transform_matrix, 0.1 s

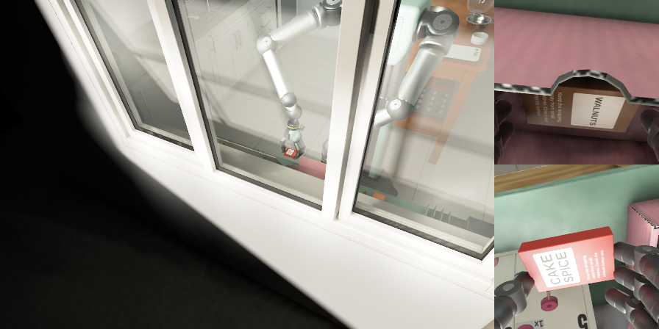R 494 -213 128, 24 7 -97, -2 100 7, 70, tips 0 -47 145, 23 39 147, 0 41 147, -23 33 146. L 538 -7 28, 31 1 -95, -12 99 -3, 115, tips 0 67 145, 23 -65 146, 0 -66 147, -23 -65 147. Base. Camera 1530 461 1365, -49 -48 -72, -61 79 -11
right matrix: -0.971 -0.018 0.238 0.494 -0.002 0.998 0.068 -0.213 -0.239 0.065 -0.969 0.128; gripper: 0.070; thumb: 0.000 -0.047 0.145; index: 0.023 0.039 0.147; middle: 0.000 0.041 0.147; ring: -0.023 0.033 0.146
left matrix: -0.942 -0.123 0.311 0.538 -0.126 0.992 0.011 -0.007 -0.310 -0.029 -0.950 0.028; gripper: 0.115; thumb: 0.000 0.067 0.145; index: 0.023 -0.065 0.146; middle: 0.000 -0.066 0.147; ring: -0.023 -0.065 0.147
base: 0.000 0.000 0.000

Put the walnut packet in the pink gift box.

right matrix: -0.971 -0.018 0.238 0.494 -0.002 0.998 0.066 -0.213 -0.239 0.063 -0.969 0.128; gripper: 0.056; thumb: 0.000 -0.040 0.145; index: 0.023 0.034 0.147; middle: 0.000 0.033 0.146
left matrix: -0.942 -0.123 0.311 0.538 -0.126 0.992 0.011 -0.008 -0.310 -0.029 -0.950 0.038; index: 0.023 -0.066 0.146; ring: -0.023 -0.066 0.147
